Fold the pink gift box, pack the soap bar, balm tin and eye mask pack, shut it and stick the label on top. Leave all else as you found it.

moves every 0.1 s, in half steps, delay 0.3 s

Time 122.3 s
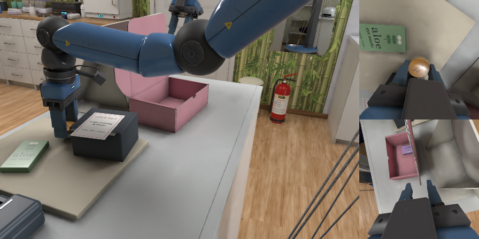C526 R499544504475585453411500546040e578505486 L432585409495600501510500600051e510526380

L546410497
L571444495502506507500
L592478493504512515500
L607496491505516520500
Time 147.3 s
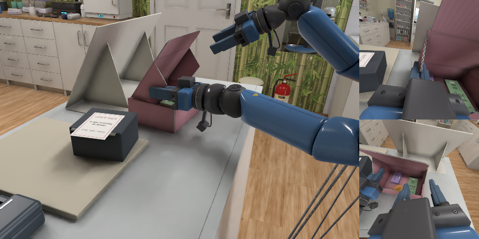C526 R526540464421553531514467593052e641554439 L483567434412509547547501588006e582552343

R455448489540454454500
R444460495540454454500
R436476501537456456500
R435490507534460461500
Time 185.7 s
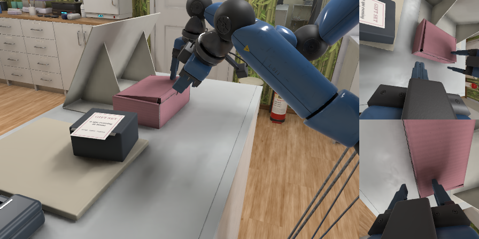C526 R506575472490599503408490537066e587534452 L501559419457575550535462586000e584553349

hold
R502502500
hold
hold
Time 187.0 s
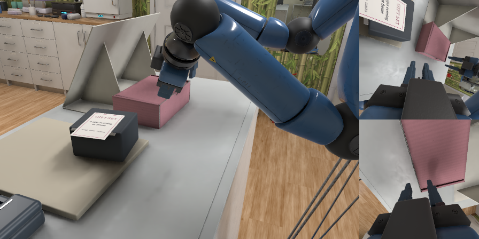C526 R506567472494600502413494549034e584531453 L493555403480573566517437575028e572554357

R481494528497558497500 L460500437535490484500
R480498530499558498500 L460500437536490486500
R478498530498558500500 L462500437540492489500
R480498530498558500500 L461504439543492494500
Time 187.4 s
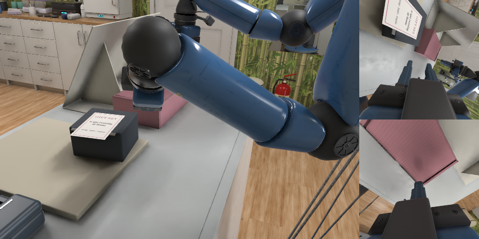C526 R503562477496600502447496584000e578524456 L483554387489556582498417556036e560553354

R480498530498556500500 L459508441544492498500
R480498530498558500500 L457520446543494502500
R480498530496558499500 L458534459537498507500
R479498528496558499500 L465552481528500513500
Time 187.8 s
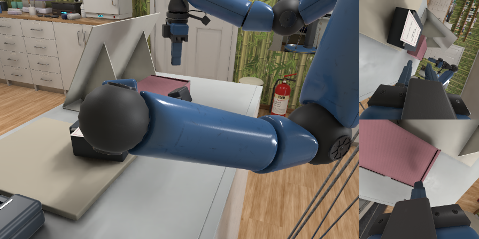C526 R498562484499600502488498599000e573517460 L474555373487528595489404527036e553551348

R481500526498554500500 L473560502517498516500
R489500518500532500500 L486540507507498512500
R498498508500510500500
L502500500
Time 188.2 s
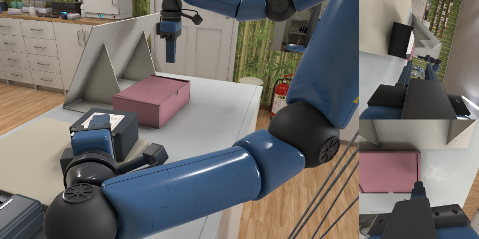C526 R493562490500600500532500595000e568508465 L466564366485502599496400501036e544548343

R502498499500500502500
hold
hold
R498500500
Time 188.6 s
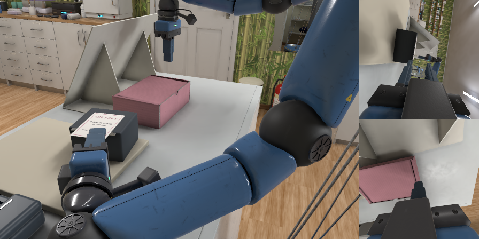C526 R492562492500600500540500591000e568506465 L465567366484500599500400500036e544548343

hold
L500506508
L497518522
L493522535
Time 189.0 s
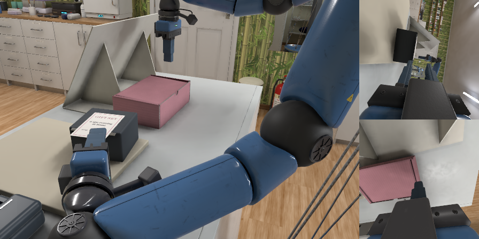C526 R493562492500600499541501591000e568507465 L465567366484500599500400500036e544548343

L492518543
L493512546
L493504546
L494500534500500500464
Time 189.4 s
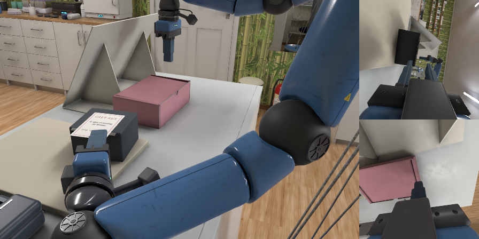C526 R493562492500600500540501591000e568507465 L464570371484500599500400500036e543548344

L498498516
hold
hold
hold
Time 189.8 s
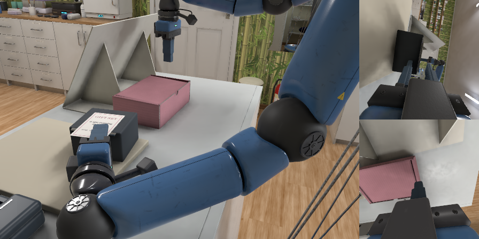C526 R492562492500600499540501591000e568507465 L462572380485500599500400500036e544549348

hold
hold
hold
hold
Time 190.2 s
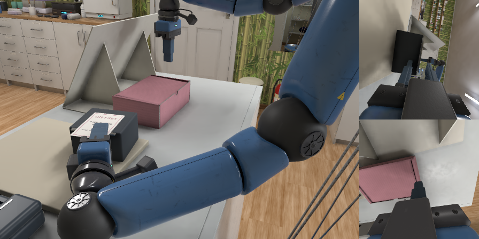C526 R492562492500600500540501591000e568507465 L462572380484500599500400500036e544549348

hold
hold
hold
hold
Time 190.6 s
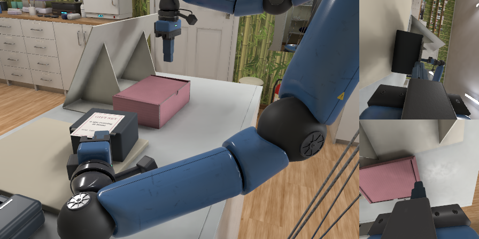C526 R492562492500600499540501591000e568507465 L462572381484500599500400500000e544549348

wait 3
L500496498
L500486498
L500472500
L500460498
L504446507494500492500
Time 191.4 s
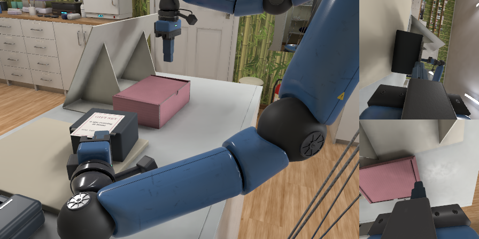C526 R492562492500600499540501591000e568507465 L462571381484500599500400500000e544549348

L509428523482500481500
L516430543474494473500
L524450563466480471500
L529468575463472475500
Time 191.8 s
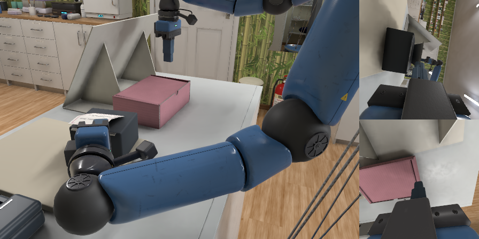C526 R492562492500600500540501591000e568507465 L463561382484505599495400504000e548550350

L531472575462470478500
L529476575463468483500
L530480573464468487500
L530486573467470492500
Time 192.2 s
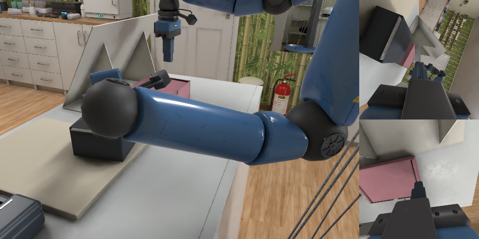C526 R493562492500600499540501591000e568507465 L468551396474534590473408527000e560553356

L528488573470472497500
L527492574471472499500
L527496574474470504500
L529502575479470509500
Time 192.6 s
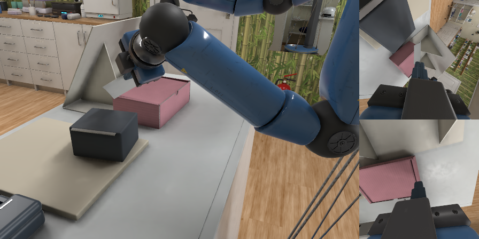C526 R493562492500600500540501591000e568507465 L473547410460557572458419541000e566553358

L530506573485472513500
L528510573490472516500
L527514574493470521500
L529518575496470524500
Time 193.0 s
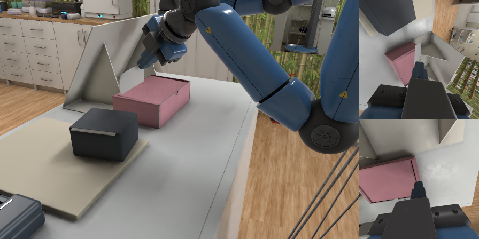C526 R492562492500600500540501591000e568507465 L480547429443567547450426545000e566553362

L529520575500468525500
L529524575506468528500
L529526575509468529500
L529528575512466528500
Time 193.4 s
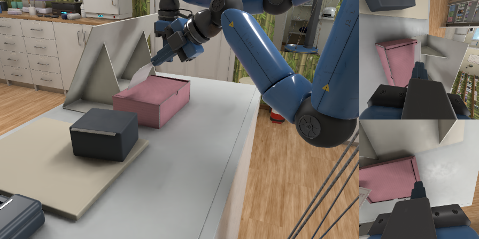C526 R492562492500600500540501591000e568507465 L486550444427560531452422539000e566553366

L527528574516466527500
L523522557513474522500
L512510526508488510500
hold
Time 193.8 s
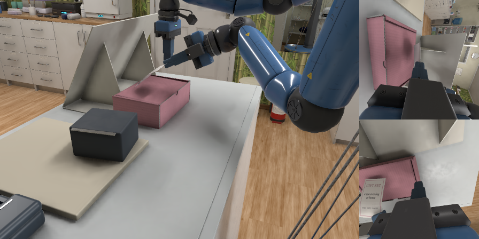C526 R493562492500600500540501591000e568507465 L492556460410542513461411523000e566551378

L499498496500500500500
hold
hold
L488498505
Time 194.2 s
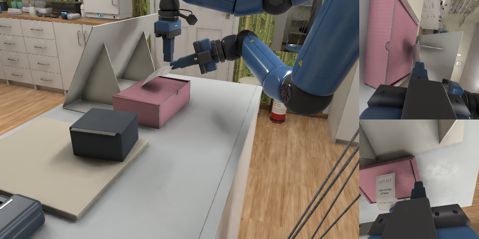C526 R493562492500600499540501591000e568507465 L495559468405532504469406513000e566548388

R497500497 L482498508
R480500479501500504500 L488512505
R460500460502500507500 L500528498
R454500450502500509500 L506534493
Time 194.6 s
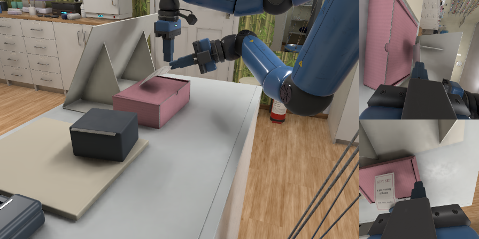C526 R492562492500600499540501591000e568507465 L493558468405532504469406514000e565548389

R453498447502500511500 L508536494
R454504450502500511500 L509536496
R458510451502500511500 L511532497
R465520450502500511500 L509520498
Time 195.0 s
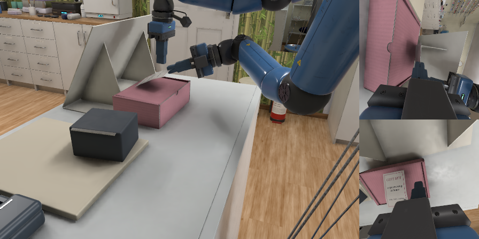C526 R484562483494600501540502591000e564503460 L493564468405532504469406514000e566548388

R473526450502500509500
R485516468
hold
R500500500500500502500
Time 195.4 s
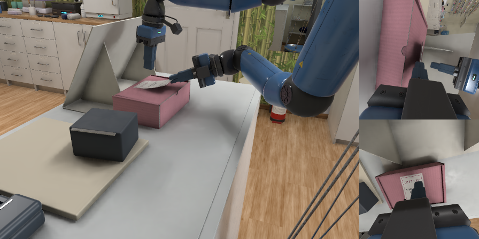C526 R476564474488599502540503591000e562500456 L495570468405532504469406514000e566549387

hold
hold
R500520500501500504500
R500540498502500507500
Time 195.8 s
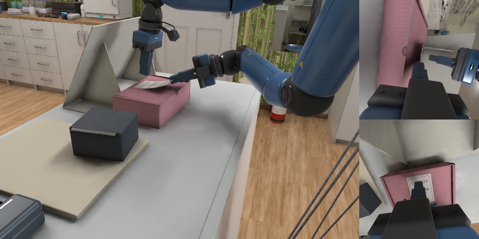C526 R475567469485599502540504592000e562501454 L495570468405532504469406514000e566549387

R500538498501500506500
R498522500 L500498500500500500513
R500514502501500502500
R500510500
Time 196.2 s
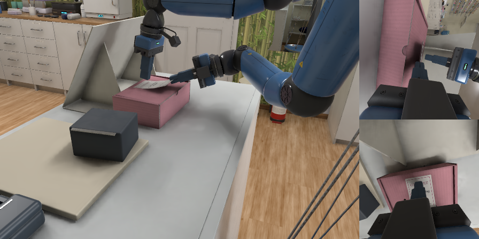C526 R475572469482598503540504592000e563505453 L495570468405532504469406514000e566549387

R502508499 L500500500
hold
hold
L504498501
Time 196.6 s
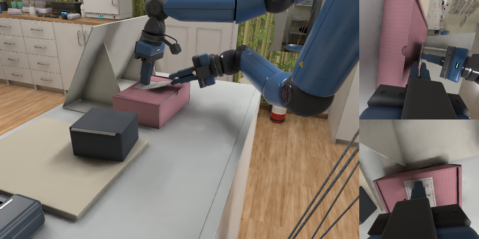C526 R474574470480598504540505592000e564505453 L495570468405532504469406514013e566548387

L521492499
L537484499
L546480499
R502506499 L545482492500500500520
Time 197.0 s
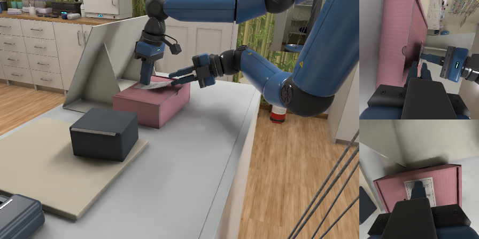C526 R474575470480598504540505592000e564505453 L495570468405532504469406514013e566548387

R505496497499500496500 L534484469500508500500
R512488495498500491500 L519482445500516500527
R526488488496500485500 L504484431500520500500
R538498480495500478500 L491486428500520500500
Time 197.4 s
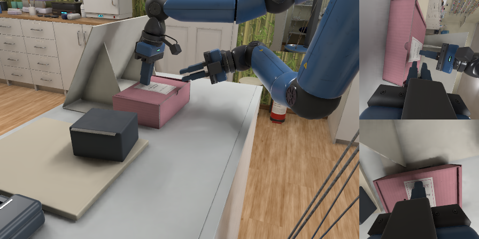C526 R475575470481598504540505592000e563505453 L505566466405532505469406514013e569550381

R528510486 L484488430500520500500
R512516495 L482488432500520502500
R504516501500500502500 L482488432500520502500
R500508502 L483490436500518500500
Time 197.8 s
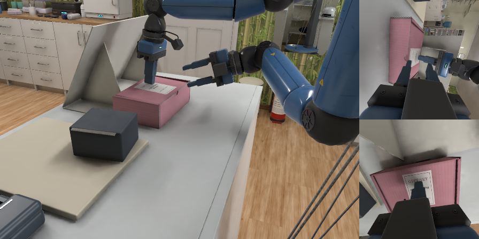C526 R479573467491600501540503592000e563503453 L506563454407533517470406518040e571553365

L489494460500512500500
R501506502500500498500
R504496501499500496500
R511486498498500491500
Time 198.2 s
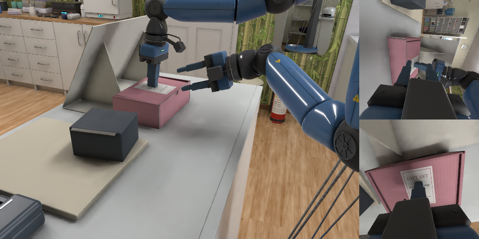C526 R481575466491600501540503592000e563505453 L502560437411533532473406523040e576552342

R525486490498500489500
R539496483498500491500
R532510485499500494500
R512516493
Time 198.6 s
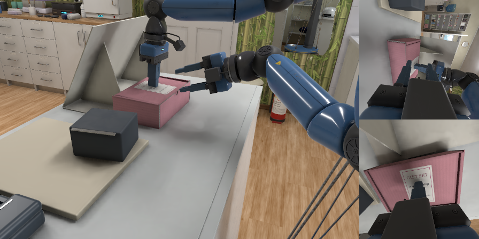C526 R482574466495600500540502592000e563504453 L502560437411533533474406523040e576552342

R500516498
R498510501
R500510502
R500508502
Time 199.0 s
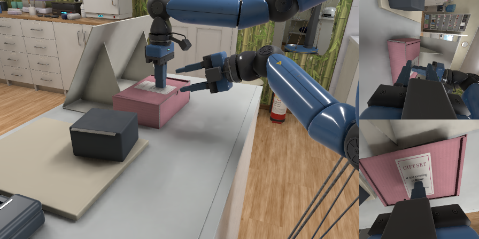C526 R488576464500600500540500591000e566510451 L502560437411532533474406523040e576552342

R502498500
R507488498
R523486489
R539496483
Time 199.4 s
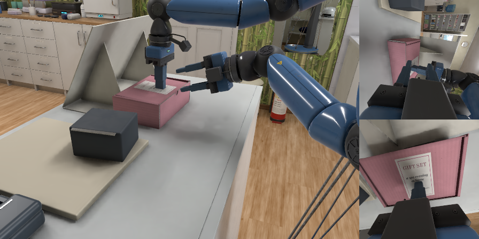C526 R488576464499600500540500592000e566510451 L502560437411532533474406523040e576552342

R532508487
R514516493
R500514498
R498510500
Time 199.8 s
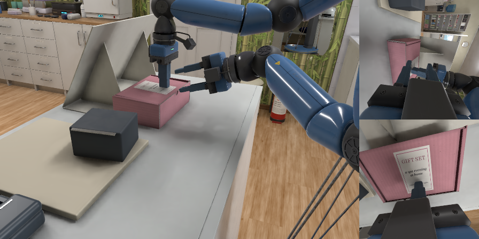C526 R492574462500600500540500592000e571518450 L502560437411533533474406523040e576552342

R498510501
hold
hold
hold
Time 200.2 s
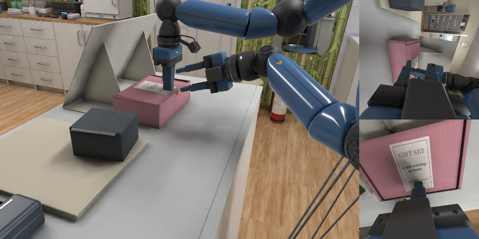C526 R494576461500600500540500592000e573520449 L502560437411532533474406523040e576552342

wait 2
L496500501
hold
L495502503
hold
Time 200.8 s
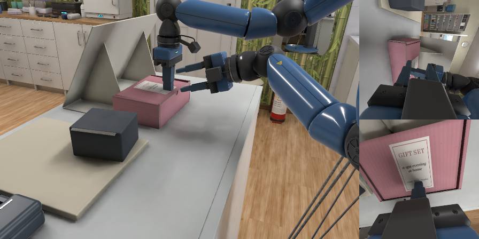C526 R494576461500600500540500592000e573520449 L502560437411532533474406523040e576552342

hold
hold
R500494500 L497494477500508500520
R500476502500500500520 L497488452500516500500
R503444511 L498486440500518500500
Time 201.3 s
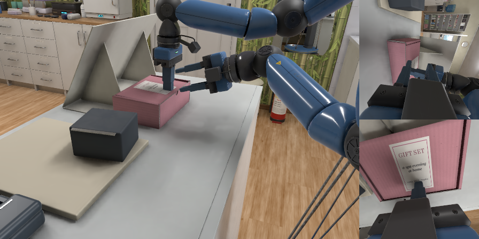C526 R494576461500600500540500592000e572520449 L502560437411532533474406523040e576552342

R514422520500500500540 L500484438502518500500
R531424532 L502482441502518500500
R546438546500500502540 L502484447500516500500
R553456552504500515526 L501490469500510502500
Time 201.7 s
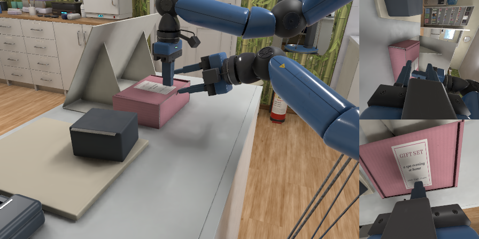C526 R494570462500600500540500592005e573520450 L501558429415533541476406525040e583550332

R556470550509500529500 L500496492
R560474551511500531500
R565472555511500530500
R550478541510500519500
